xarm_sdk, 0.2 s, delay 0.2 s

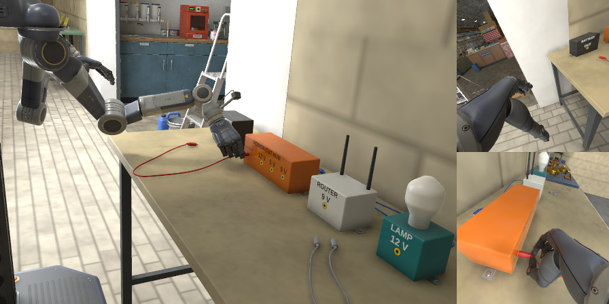R 640 -335 30, 43 -3 -90, -8 -100 0, 0, tips 16 36 107, 19 55 107, 7 45 63, -10 43 56, -22 42 52. L 307 329 152, 23 -32 -92, -97 -9 -21, 96, tips 15 12 123, 21 -106 124, 4 -106 125, -13 -107 122, -28 -104 102. Base. Camera 1 -1512 499, 43 85 -32, 90 -43 7
right.set_servo_cartesian([639.6, -335.0, 30.2, -179.8, -25.3, -4.8])
right.set_gripper_position(0)
right.move_thumb(16.3, 35.6, 106.9)
right.move_index(18.8, 54.8, 107.1)
right.move_middle(6.8, 44.6, 63.3)
right.move_ring(-9.9, 43.1, 56.4)
right.move_little(-22.2, 41.7, 51.5)
left.set_servo_cartesian([307.3, 329.2, 151.8, -167.2, -19.4, -89.3])
left.set_gripper_position(850)
left.move_thumb(15.1, 12.0, 123.1)
left.move_index(21.1, -105.7, 124.2)
left.move_middle(4.0, -106.2, 125.3)
left.move_ring(-12.5, -106.9, 121.5)
left.move_little(-28.1, -104.4, 102.2)
base.move(0.0, 0.0, 0.0)

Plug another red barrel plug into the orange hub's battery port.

right.set_servo_cartesian([637.4, -334.3, 29.9, -179.7, -25.4, -4.4])
right.set_gripper_position(5)
right.move_thumb(17.9, 42.1, 103.7)
right.move_index(20.1, 48.6, 104.5)
right.move_middle(6.8, 45.1, 64.0)
right.move_ring(-9.9, 43.1, 56.8)
right.move_little(-21.9, 41.7, 51.5)
left.set_servo_cartesian([309.2, 329.2, 151.2, -167.3, -19.4, -89.3])
base.move(0.5, 0.0, 0.1)
